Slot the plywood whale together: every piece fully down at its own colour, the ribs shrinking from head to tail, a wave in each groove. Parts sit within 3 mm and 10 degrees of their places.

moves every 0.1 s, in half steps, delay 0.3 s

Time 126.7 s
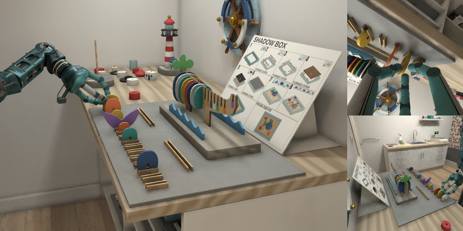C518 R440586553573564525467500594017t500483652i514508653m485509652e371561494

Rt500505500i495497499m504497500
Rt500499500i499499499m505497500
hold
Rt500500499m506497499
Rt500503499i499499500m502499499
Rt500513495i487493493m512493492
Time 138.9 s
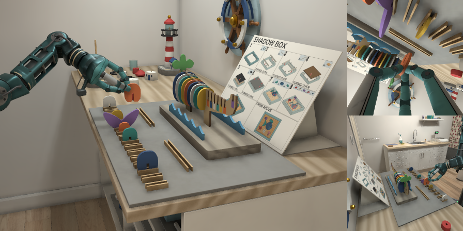C518 R464571532577558527467500594001t500486651i505503652m495503652e378564484

R580466448500500500500
R580466448
R580466448
R582468449
R583468451
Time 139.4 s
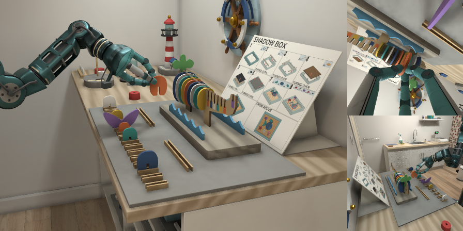C518 R485562518577558527467500594001t500486651i505503652m495503652e390560483

R583470456
R578478466
R570486477
R553494491
R532500502
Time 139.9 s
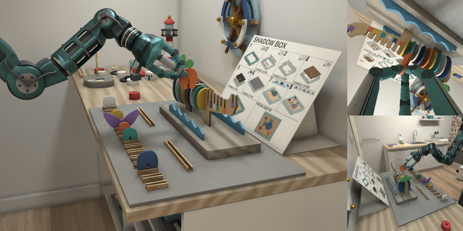C518 R508553505577558527467500594001t500486651i505503652m495503652e406553481

R515502505
hold
hold
hold
hold
